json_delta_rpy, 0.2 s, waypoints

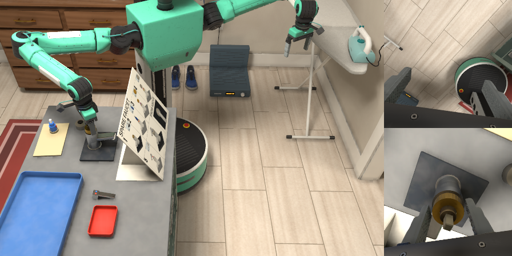R 382 -513 122, 0 0 -100, -100 -7 0, 54. L 510 468 266, 0 0 -100, 0 -100 0, 110. Base. Camera 1519 -688 1187, -61 36 -70, 50 87 1

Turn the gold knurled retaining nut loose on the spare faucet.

{"right": {"position": {"x": -1.0, "y": 0.0, "z": 0.3}, "rotation": {"roll": 0.3, "pitch": 0.1, "yaw": -52.0}}, "left": {"position": {"x": 0.3, "y": 0.0, "z": -0.1}}, "base": {"forward": 0.0, "left": 0.1, "turn_left": 0.0}}
